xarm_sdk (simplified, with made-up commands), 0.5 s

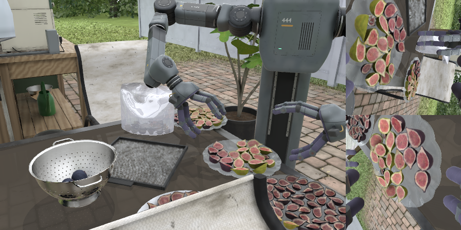R 472 -301 124, 16 69 -71, -16 -69 -71, 116, tips 22 -68 176, 22 67 176, -22 68 176, -22 -68 176. L 530 -30 147, -19 -89 -43, -9 -42 90, 144, tips 22 82 176, 22 -82 176, -22 -82 176, -22 82 176. Camera 1460 -146 547, -89 -26 -37, -28 96 0
right.set_servo_cartesian([472.0, -301.2, 123.8, -135.0, 0.0, -12.9])
right.set_gripper_position(654)
right.move_thumb(22.1, -68.3, 176.0)
right.move_index(22.1, 67.4, 176.3)
right.move_middle(-22.1, 68.1, 176.2)
right.move_ring(-22.1, -68.0, 175.7)
left.set_servo_cartesian([530.2, -29.9, 146.8, 115.2, -0.3, -12.1])
left.set_gripper_position(811)
left.move_thumb(22.1, 81.8, 175.9)
left.move_index(22.1, -81.8, 175.9)
left.move_middle(-22.1, -82.0, 176.1)
left.move_ring(-22.1, 81.6, 175.9)

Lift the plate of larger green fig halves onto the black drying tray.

right.set_servo_cartesian([473.1, -295.8, 107.0, -135.0, 0.0, -12.9])
right.set_gripper_position(656)
right.move_thumb(22.1, -68.4, 176.0)
right.move_index(22.1, 67.8, 176.2)
right.move_middle(-22.1, 68.5, 176.2)
right.move_ring(-22.1, -67.9, 176.0)
left.set_servo_cartesian([530.8, -33.6, 130.0, 114.9, 0.1, -12.1])
left.set_gripper_position(816)
left.move_thumb(22.1, 82.3, 176.0)
left.move_index(22.1, -82.2, 176.1)
left.move_middle(-22.1, -82.0, 175.5)
left.move_ring(-22.1, 81.9, 176.5)
